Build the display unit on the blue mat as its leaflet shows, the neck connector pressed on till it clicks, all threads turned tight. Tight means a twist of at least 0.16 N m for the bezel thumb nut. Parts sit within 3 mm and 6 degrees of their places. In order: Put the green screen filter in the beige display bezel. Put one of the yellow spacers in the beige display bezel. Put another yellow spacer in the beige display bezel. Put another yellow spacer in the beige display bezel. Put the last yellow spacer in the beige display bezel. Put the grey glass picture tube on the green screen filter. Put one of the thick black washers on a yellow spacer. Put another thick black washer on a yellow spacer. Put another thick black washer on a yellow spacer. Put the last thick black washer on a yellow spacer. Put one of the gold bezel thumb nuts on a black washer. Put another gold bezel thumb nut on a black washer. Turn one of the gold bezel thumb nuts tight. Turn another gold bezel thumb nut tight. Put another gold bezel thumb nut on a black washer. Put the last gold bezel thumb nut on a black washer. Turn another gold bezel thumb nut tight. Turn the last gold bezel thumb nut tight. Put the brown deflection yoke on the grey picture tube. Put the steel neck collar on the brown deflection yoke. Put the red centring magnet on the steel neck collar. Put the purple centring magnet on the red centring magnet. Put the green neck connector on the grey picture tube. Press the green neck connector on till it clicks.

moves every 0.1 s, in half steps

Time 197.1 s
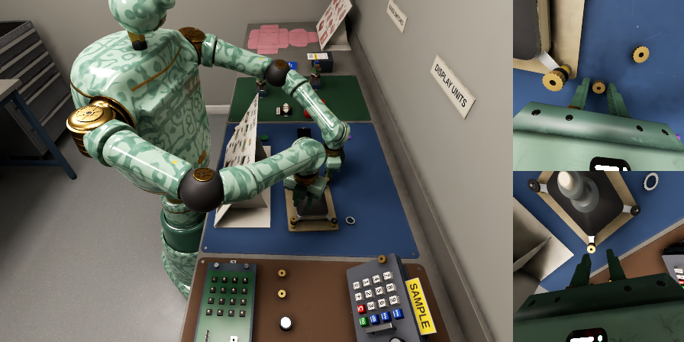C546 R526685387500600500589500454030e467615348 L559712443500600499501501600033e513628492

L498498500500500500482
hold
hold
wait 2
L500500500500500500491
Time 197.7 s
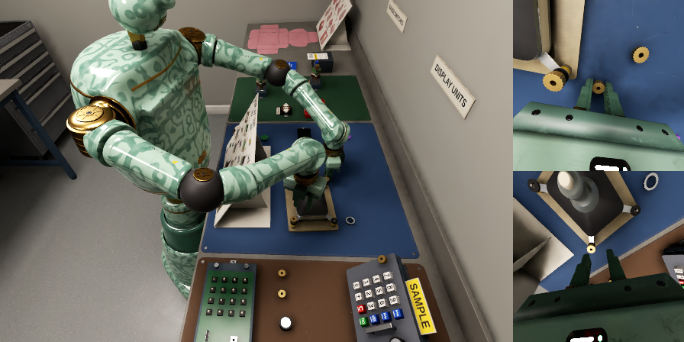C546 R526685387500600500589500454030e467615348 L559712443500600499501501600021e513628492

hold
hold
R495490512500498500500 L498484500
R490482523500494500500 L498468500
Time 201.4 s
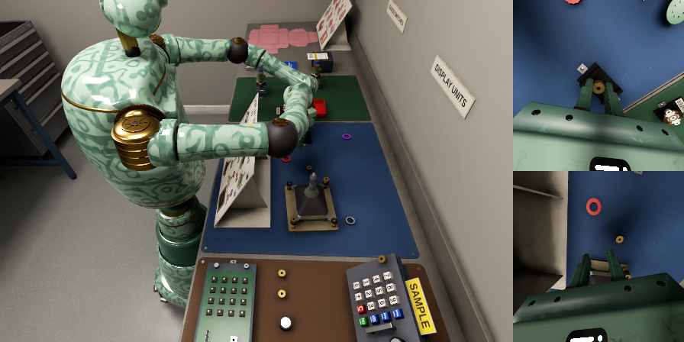C546 R529685453500600499592501540030e508614385 L541702502500600500451501587021e477621526

R556544515500468500500
R554552513501466498500
R545558512501468498500
R535558510501470498500
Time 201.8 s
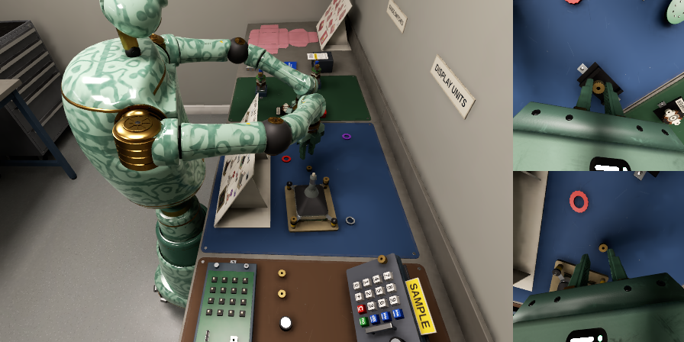C546 R539697456499600499579501561033e505620396 L541702502500600500451501587021e477621526

R523552506501476498500
R512548504501482498500
R503534502
R502522501
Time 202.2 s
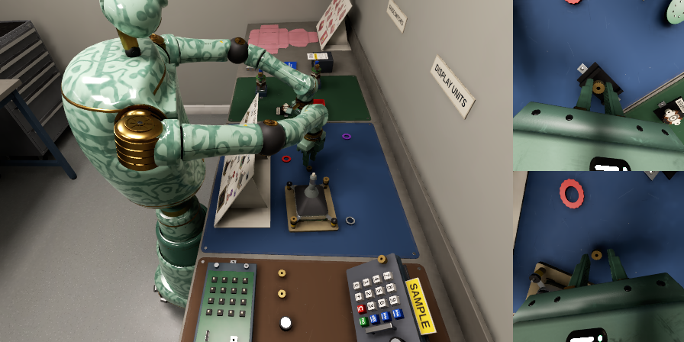C546 R542706457499600500572500569033e502627402 L541702502500600500451501587021e477621526

hold
R500502500
hold
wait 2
R498498499500494500500
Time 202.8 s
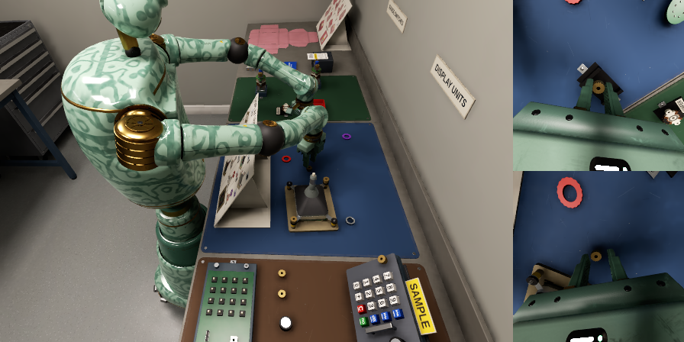C546 R542707457500600500572500569033e501628403 L541702502500600499451501587021e477621526

R498498499500486500500
R500498500500478500500
R500498500500472500500
R497500500500468500500
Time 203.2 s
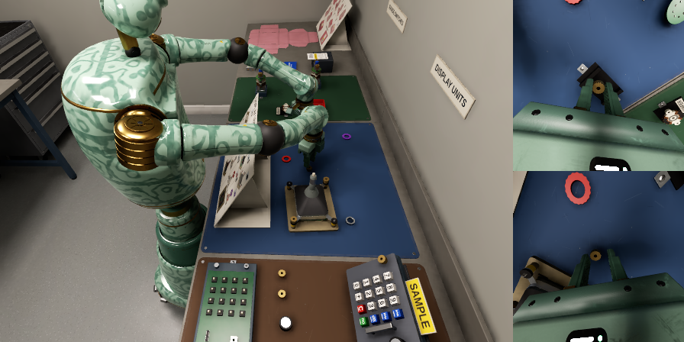C546 R542707456500600500560500580033e501627403 L541702502500600499451501587021e477621526

R497500500500466500500
R500498500500466500500
R500498500500470500500
R497498500500474500500
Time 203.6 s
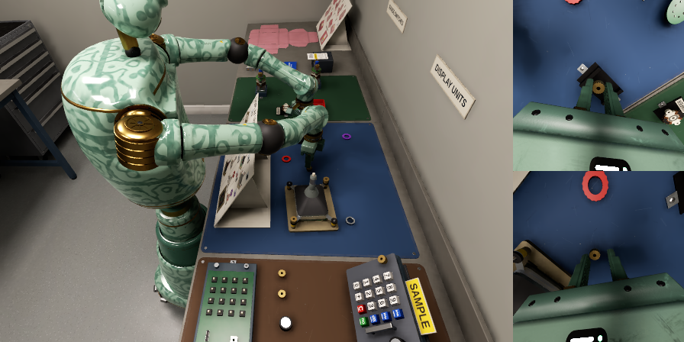C546 R542707457499600500541500591033e501627403 L541702502500600500451501587021e477621526

R497498500500480500500
R498498499500486500500
R500500500500492500500
hold
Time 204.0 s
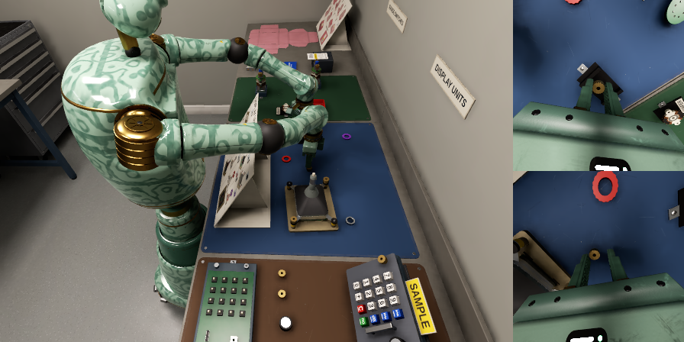C546 R542707457499600500528500596033e501627403 L541702502500600499451501587021e477621526

R498500499
hold
hold
hold
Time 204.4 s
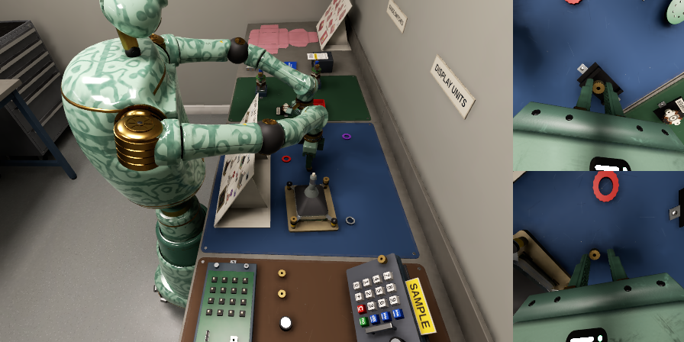C546 R542707457499600500528500596033e501627403 L541702502500600500451501587021e477621526

R498494499500494500500
R498490499500486500500
R498488499501478498500
R500490497501472498500
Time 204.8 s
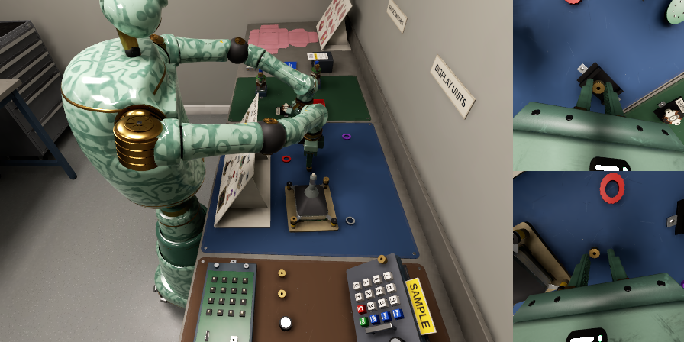C546 R542705456500600500515500599033e502626402 L541702502500600499451501587021e477621526

R500494493500468500500
R499496494500466500500
R499500494500466500500
R500506493498470499500
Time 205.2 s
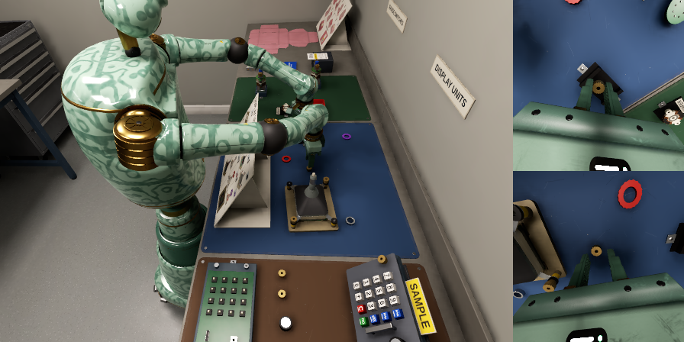C546 R542705455500600500490500599033e503625400 L541702502500600499451501587021e477621526

R499508494500476500500
R498506496500480500500
R501504496500486500500
R500504497500492500500
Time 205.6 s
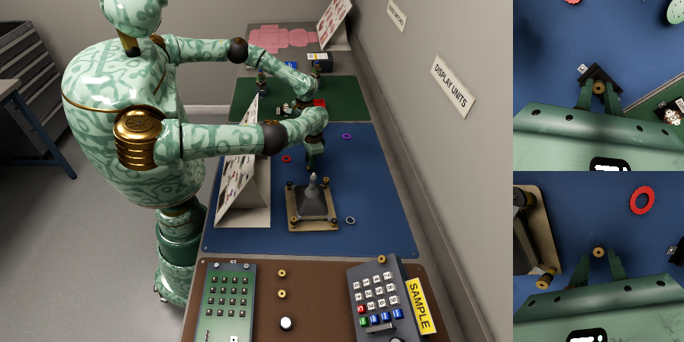C546 R542707454500600500477500597033e503625400 L541702502500600499451501587021e477621526

hold
R498500499
hold
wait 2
R500514500
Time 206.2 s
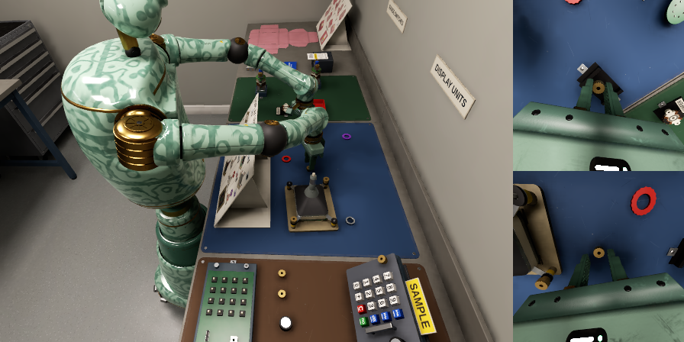C546 R542707454500600500476500597033e503625400 L541702502500600500451501587021e477621526

R500530500
R497528500
R500518500
R500510500
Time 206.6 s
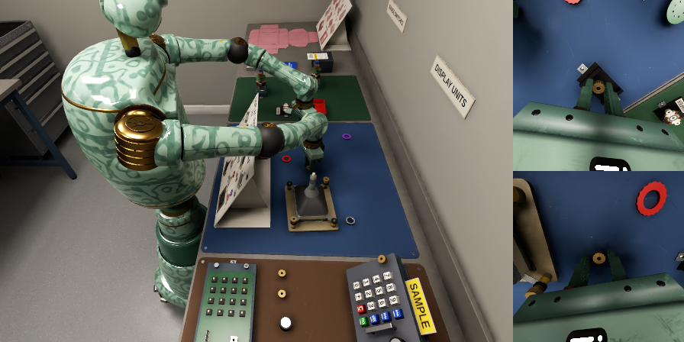C546 R542713454500600500476500597033e501629402 L541702502500600499451501587021e477621526

hold
hold
R498498499500500500482
hold
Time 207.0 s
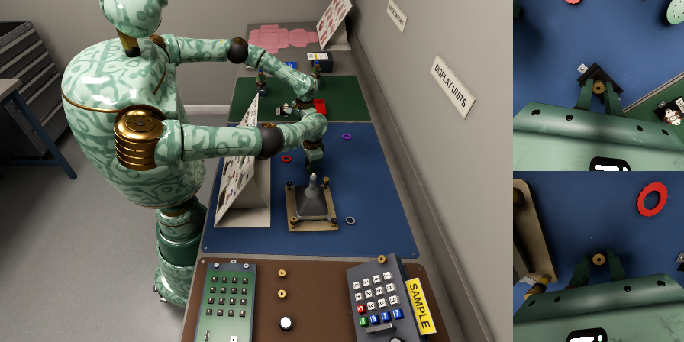C546 R542713454500600500476500597020e500630403 L541702502500600499451501587021e477621526

R500498500
hold
hold
R498498499500500500493
R498498499500500500504
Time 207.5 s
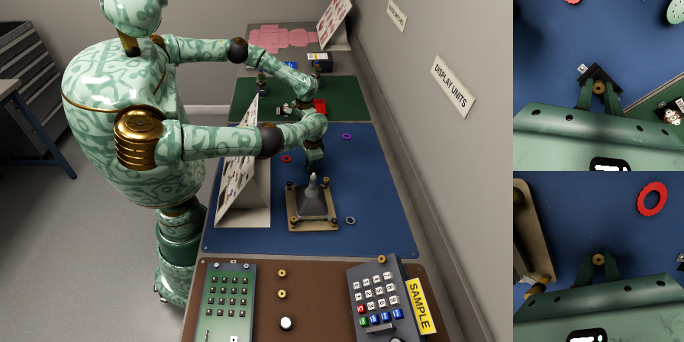C546 R542713454500600500476500597020e500630403 L541702502500600499451501587021e477621526

hold
hold
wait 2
R500480500
R501460498500496500500
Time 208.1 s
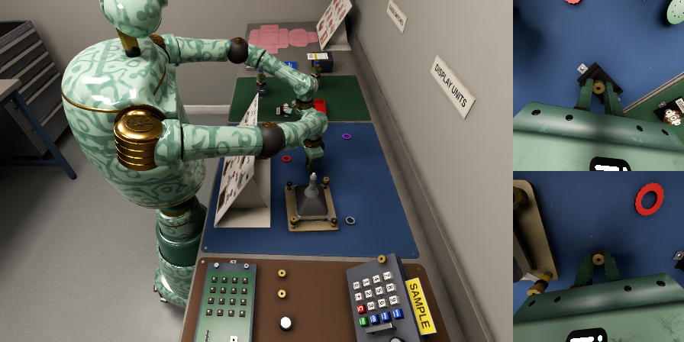C546 R542710454500600500476500597020e501628402 L541702502500600499451501587021e477621526

R503442492500486500500
R509430484500474500500 L500496497
R520428468500468500500 L495486487500496500500
R530436453500466500500 L491474471500490500500
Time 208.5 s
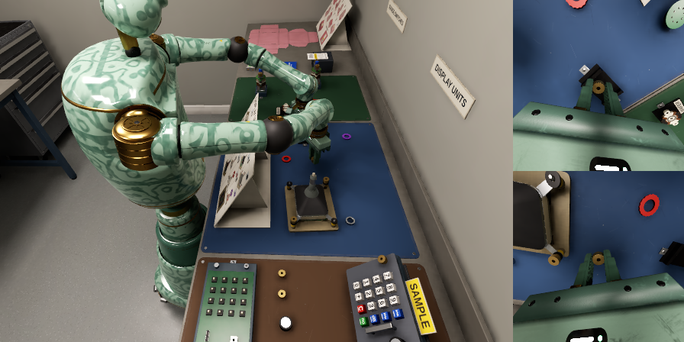C546 R546696449500600500457500590020e506619394 L540700500500600499449501586021e477620526

R539458442500466500500 L486472454500480500500
R547478433499466502500 L481476433500472500500
R547492426499468502500 L479482422500466500500
R543498421500468500500 L477486418500464500500
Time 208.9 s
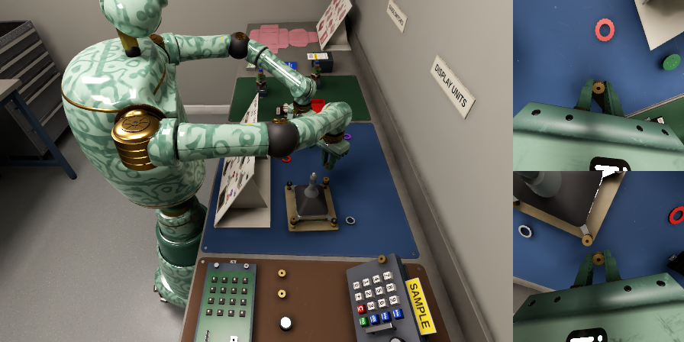C546 R555692434499600500436500577020e508614386 L536696485501600500431501572021e478615524

R532500420501466498500 L478488416500464500500e516478463
R522500416500466500500 L476492415499464502500e515478457
R510500412498466499500 L475492417499464502500
R500500412498466499500 L475492417500462500500
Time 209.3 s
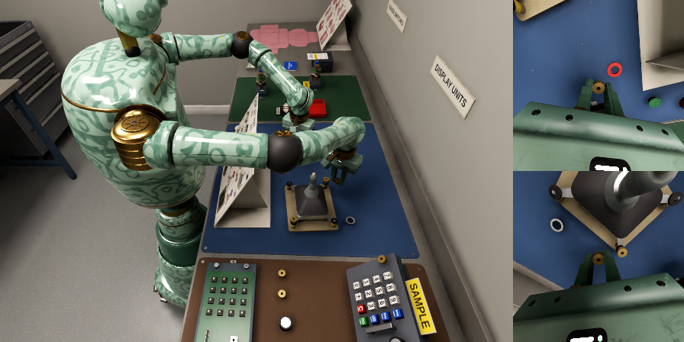C546 R560692417500600500420500560020e508613372 L532694469500600499415501553021e482611515

R490500413500466500500 L477492418500462500500
R482502414499466502500 L476494415500464500500
R480506417499468502500 L476496415500464500500
R481512426500472500500 L477496418500464500500
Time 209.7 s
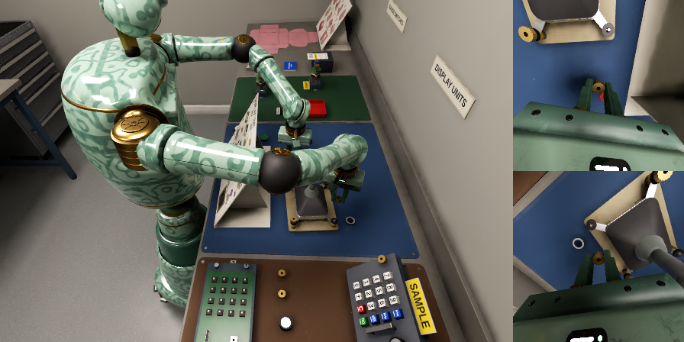C546 R556693396500600499406500535020e506610355 L526693448500600500403500524021e484610503

R485522445500480500500 L477498421500466500500e505492433
R489530463499490502500 L480504425500468500500e501496435
R495526482 L484514440500476500500e498512447
R498520496500500500500 L486522454498486499500e497518459
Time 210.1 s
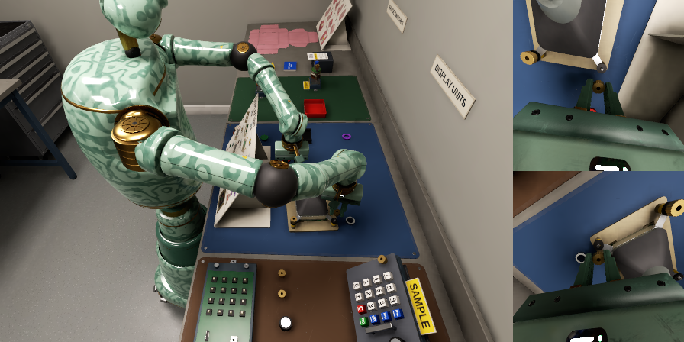C546 R554699389499600499404500528020e504613349 L522695433500600500400500503021e485610489

R499508502 L493522475498494499500e496520478
L497520493e497522493
L498512499
hold
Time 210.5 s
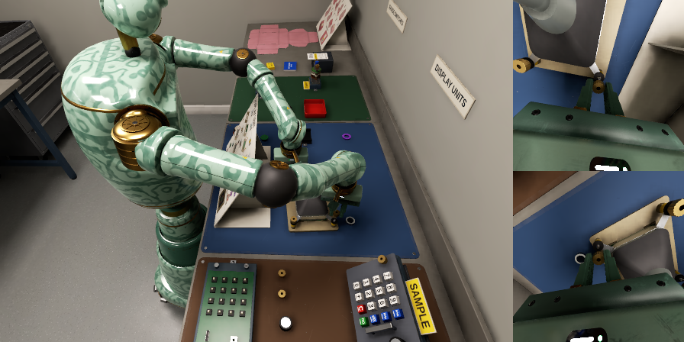C546 R554700390500600499404500528020e503613349 L521699431500600499400500502021e484614486

hold
L499498502
hold
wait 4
Le501488491
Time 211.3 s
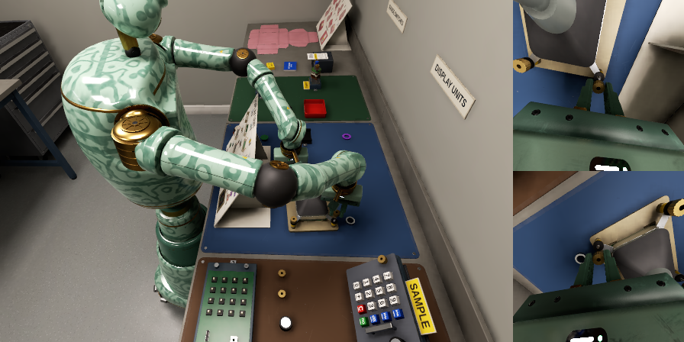C546 R554700390500600499404500528020e503613349 L521699431500600499400500502021e484614486

Le501470481
Le500466476
L497498500e498466474
Le498474479
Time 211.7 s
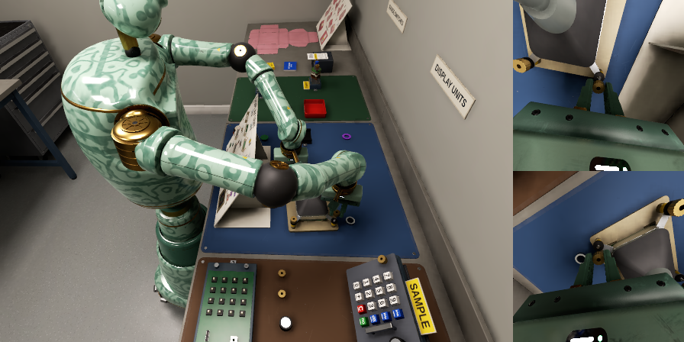C546 R554700389500600499404500528020e503613349 L521699431501600499400501502021e484607482

hold
hold
hold
R496492492 L498482499
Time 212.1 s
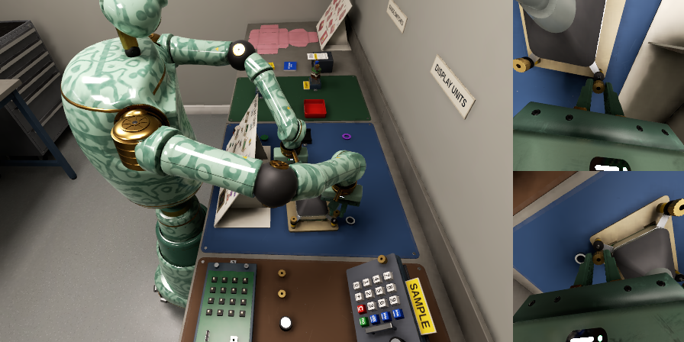C546 R554700390500600499404500528020e503613349 L521699431501600499400501502021e484605481

R491486484 L500470497e504492512
R495496487 L500486493e501508508
R496510495 L498510489e500524497
R498510499 L499518492e499526494
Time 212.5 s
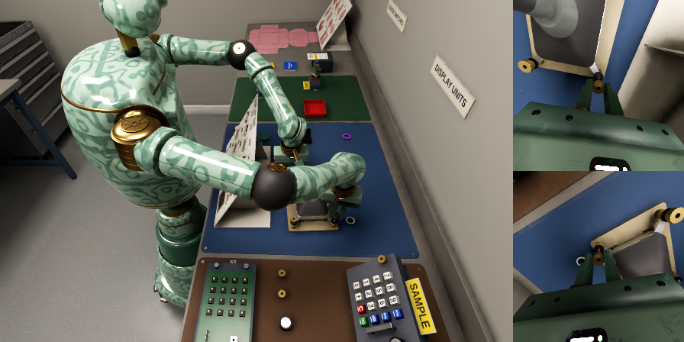C546 R553699387500600500404500528020e503613347 L521696430500600499400501502021e484606482

L500516497e500522500
hold
hold
hold
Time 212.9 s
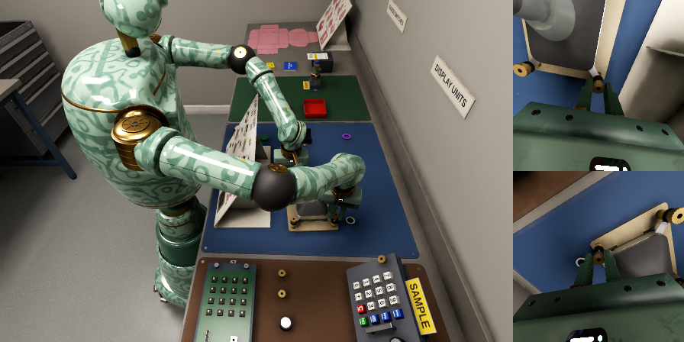C546 R553700387500600499404500528020e503613347 L521699429500600499400501502021e484609482

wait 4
L499500502
hold
hold
hold
L500500500
L500502500
L500504500e499514504
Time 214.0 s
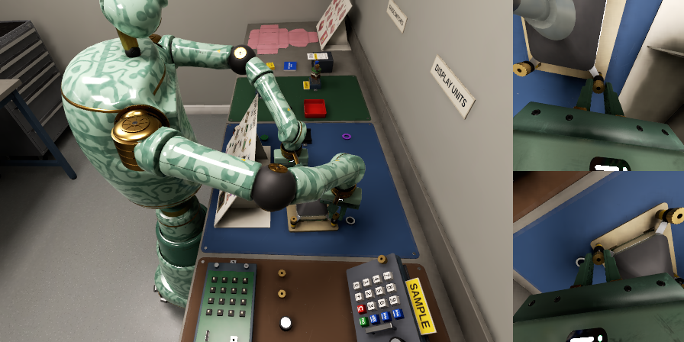C546 R553700387500600499404500528020e503613347 L521699429500600499400500502021e484610482

L500508500e499518504
L500508500e499514504
L498504499501500498490e500508500
R500498500 L497502500
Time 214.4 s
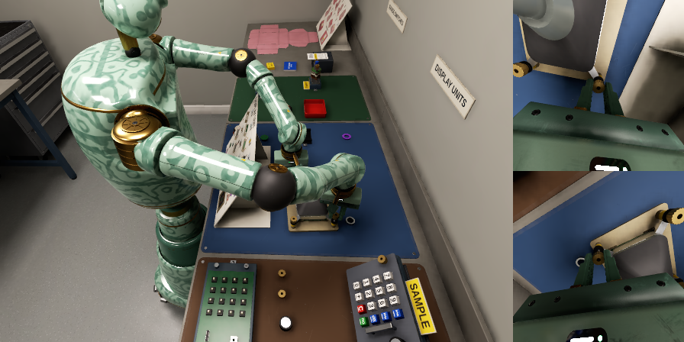C546 R553700387500600499404500528020e503613347 L521700429501600500400501502020e484612483

hold
hold
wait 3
R498502499
R497504498
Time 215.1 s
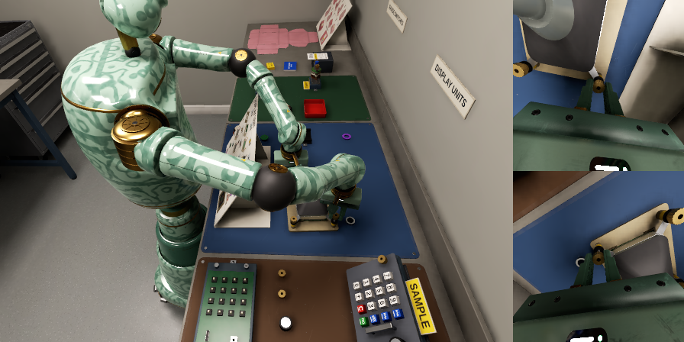C546 R553700387500600499404500528020e503613347 L521700429501600500400501502020e484613483

R498508499
R499508502
R499504502
hold
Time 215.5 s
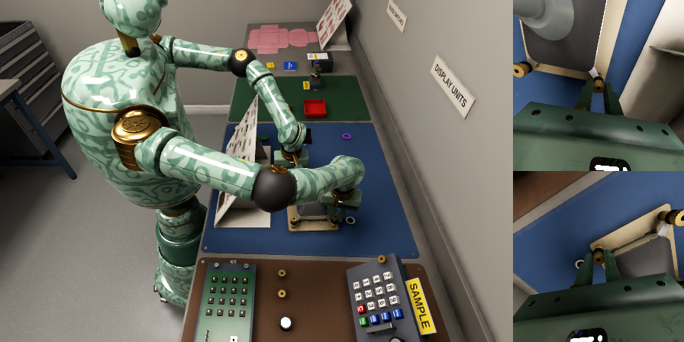C546 R553702387500600499404500528020e503614347 L521700429501600500400501502020e484612483

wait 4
R498498503
hold
hold
R498500503502548501500 L498502499500518500500e499516504
R498500503502596501500 L498502499500536500500
R498500503500612500500 L497502500499542502504
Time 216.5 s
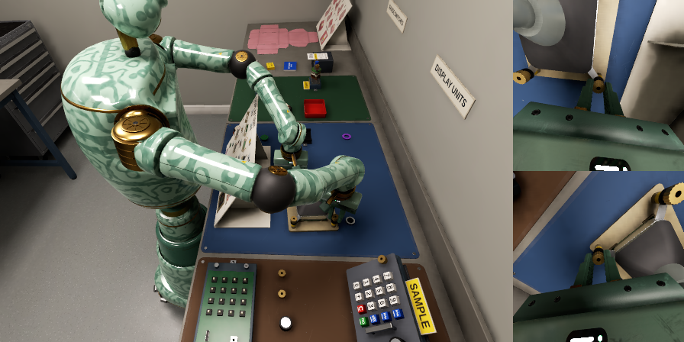C546 R553702387500600499420500560020e502615347 L521700429501600500401501515020e484615484

R499502504500614500500 L497502500499542502500
R499502504501616498500 L497502500500544500500
R500502503501614498500 L497502500500544500500
R500502503500616500500 L497502500500546500500
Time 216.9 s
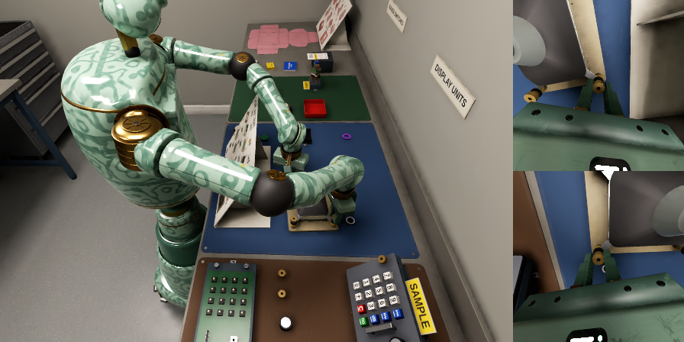C546 R553702387500600499493501600020e502617346 L521700429501600500411501546020e483617485

R500502503500616500500 L497502500500544500500
R500502503500616500500 L497502500499544502500
R500502503501616498500 L497502500499544502500
R500502503501616498500 L497502500500544500500
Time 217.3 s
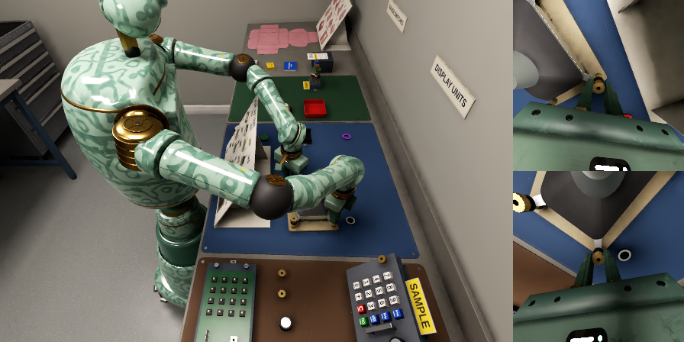C546 R553702387500600499572501570020e501620346 L521701429501600499431501572020e483619486

R500502503502616501500 L497502500500544500500
R500502503502616501500 L497502500500544500500
R500502500501616498500 L497502500500544500500e500502500
R500502500501614498500 L497502500500544500500
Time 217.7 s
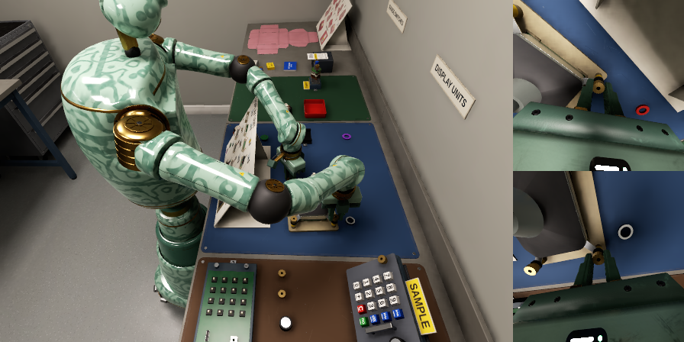C546 R553702387500600499600500490020e500622345 L521701429501600499457501590020e483620487

R500502500500612500500 L497502500500544500500
R500502500500592500500 L497502500500536500500
R499502502500566500510 L497502500499524502510
R499502502500536500508 L497502500499514502508
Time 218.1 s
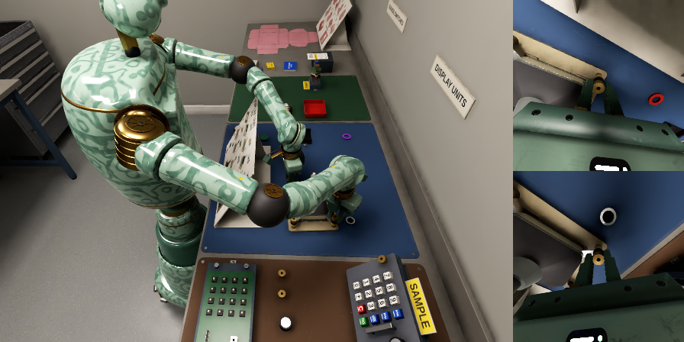C546 R553702387500600499574500433020e499625345 L521701429501600499480501598020e483621487

R499502502500512500500
hold
hold
hold
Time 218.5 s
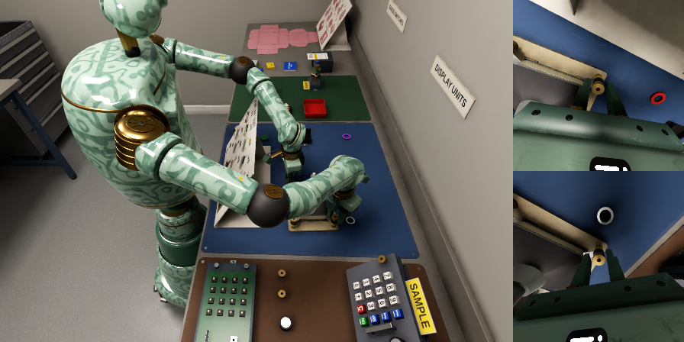C546 R553702387500600499567500426028e499625345 L521701429500600499484501599028e483621487

hold
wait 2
R500498500500456500500 L500498500502452501500
R500498500500410500500 L500498500502402501500e501482491
R498498499500396500500 L498498499500384500500
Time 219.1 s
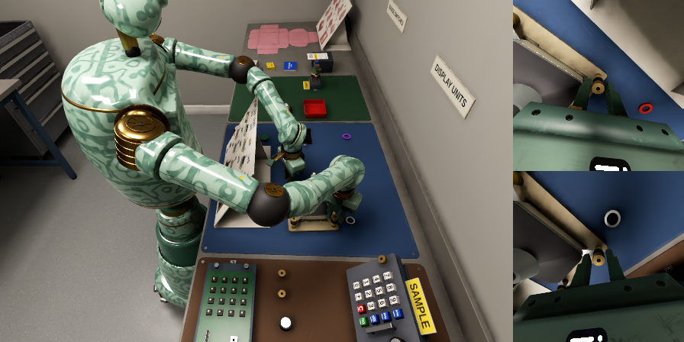C546 R553702387500600499588500452028e500624345 L521701429500600499450500587028e483620486

R497498500500396500500 L498498499500386500500
R499498502500396500500 L499500502500386500500e502480494
R500498500500394500500 L500498500500384500500e502488494
R500498500500394500500 L500498500500384500500
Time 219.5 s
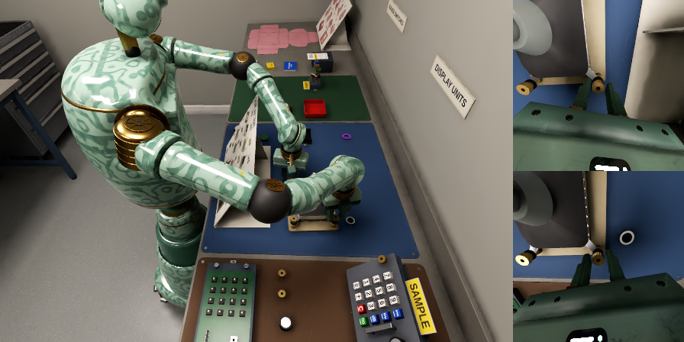C546 R553702387500600499596500529028e501622345 L521701429501600499401501517028e483616485

R500498500500396500500 L500498500500388500500e500504500
R498498499500418500500 L500498500500410500500
R497498500500442500490 L499500502500436500490
R499498502500468500500 L497500500500466500500
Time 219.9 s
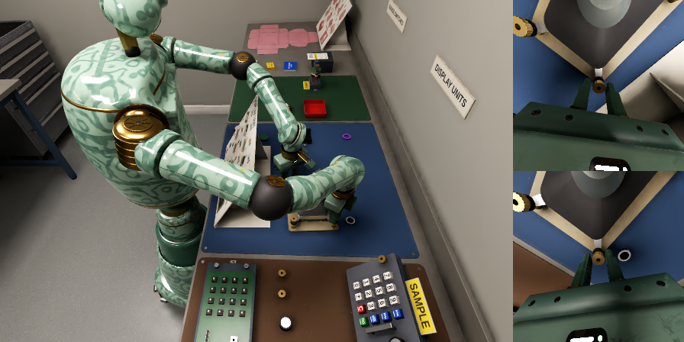C546 R553702387500600499560501580021e501620346 L521701429501600499413500450021e483616485

hold
hold
R500498500500508500497 L498498499500508500496
R500498500500546500500 L498498499500548500500
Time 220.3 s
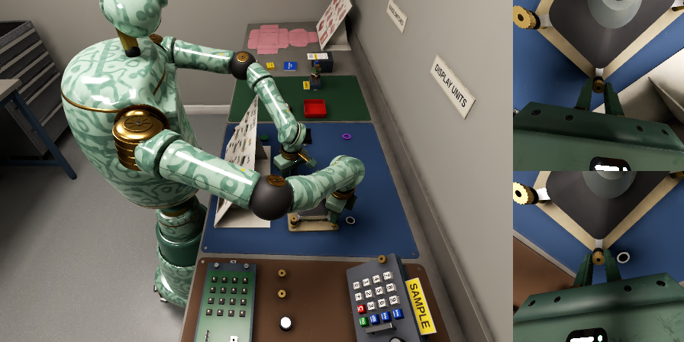C546 R553702387499600500557501582021e501620346 L521701429501600499415500448021e483616485

R499498502501586498500 L498498499500592500500
R499498502501602498500 L498498499500612500500
R499498502500604500500 L498498499500616500500e498516506
R499498502500608500500 L498498499500618500500
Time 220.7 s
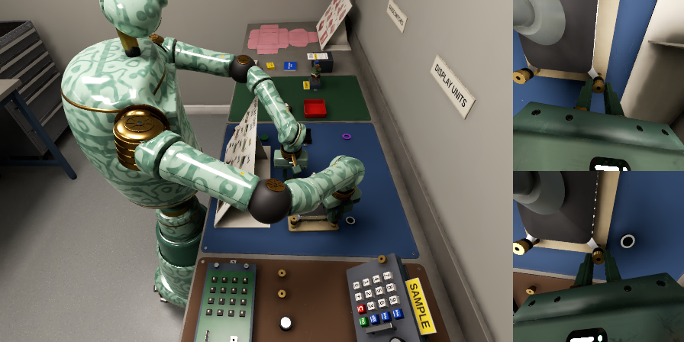C546 R553702387500600499597500525020e500622345 L521701429501600500402501522021e483620486

R499498502500608500500e500506503 L498498499500618500500
R499498502500608500500 L498498499500618500500
R499498502501602498500 L497498500500614500500
R499498502501584498500 L497500500499592502500e499510504
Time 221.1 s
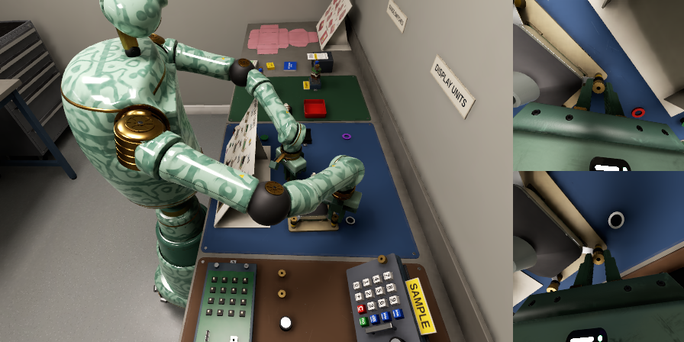C546 R553702387500600499590500455020e500624345 L521701429501600500446501584021e482624488

R499498502502560501508 L497500500499564502510
R499498502502532501500 L499500502500534500507
hold
L500498500500502500500
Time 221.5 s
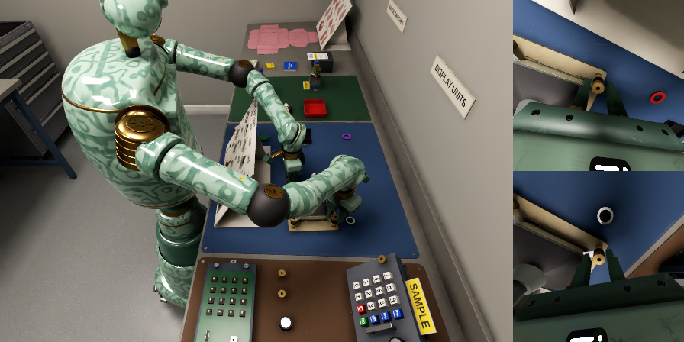C546 R553702387500600500567500425028e500625345 L521701430500600500484501599028e482625488

hold
hold
hold
R499500502500456500500 L497500500500450500500
R500500500500410500500 L497500500500402500500
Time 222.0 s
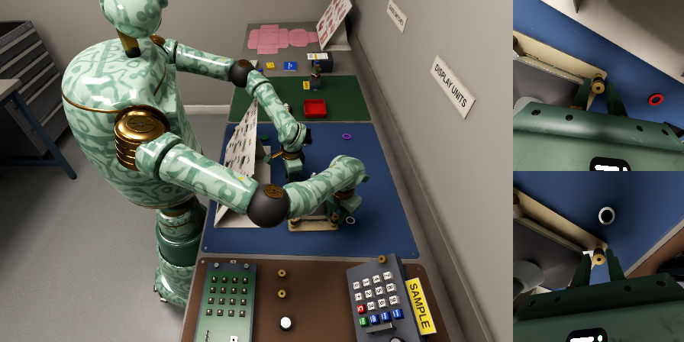C546 R553702387499600500576500435028e500625345 L521701429500600499470501596028e482624488

R500498500500394500500 L500498500500384500500e503482495
R500498500500394500500 L500498500500384500500
R498498499501394498500 L498498499500384500500
R497498500501394498500 L497500500500384500500e503482492
